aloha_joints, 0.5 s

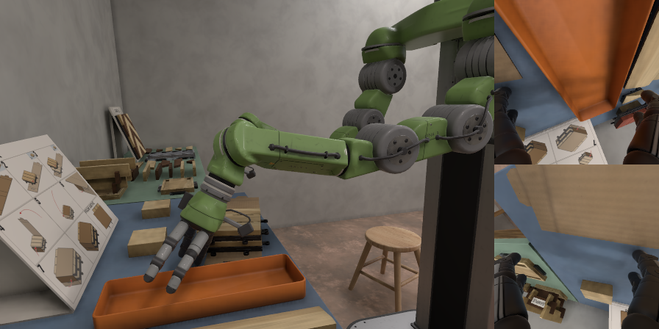R joints -11 26 16 75 114 118 62, 674 -197 840, 40 -37 -84, 22 93 -30, 126, tips 18 -88 138, 18 87 138, -18 88 138, -18 -88 138. L joints 2 35 33 34 148 82 47, 785 256 838, 52 15 -84, 22 93 30, 126, tips 18 96 131, 18 -97 132, -18 -96 133, -18 95 133. Torso joints 607. Base. Camera 749 767 1125, -19 -96 -19, -98 20 -4
[0.034, 0.612, 0.573, 0.585, 2.584, 1.436, 0.827, 1.00, 0.018, 0.096, 0.131, 0.018, -0.097, 0.132, -0.018, -0.096, 0.133, -0.018, 0.095, 0.133, -0.184, 0.460, 0.283, 1.314, 1.994, 2.067, 1.079, 1.00, 0.018, -0.088, 0.138, 0.018, 0.087, 0.138, -0.018, 0.088, 0.138, -0.018, -0.088, 0.138, 0.607, 0.000, 0.000, 0.000]

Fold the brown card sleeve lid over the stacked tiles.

[0.024, 0.453, 0.688, 0.691, 2.518, 1.523, 0.837, 1.00, 0.018, 0.096, 0.131, 0.018, -0.097, 0.132, -0.018, -0.097, 0.132, -0.018, 0.096, 0.132, -0.166, 0.383, 0.317, 1.394, 2.028, 2.060, 0.972, 1.00, 0.018, -0.088, 0.138, 0.018, 0.088, 0.138, -0.018, 0.088, 0.138, -0.018, -0.088, 0.138, 0.607, 0.000, 0.000, 0.000]
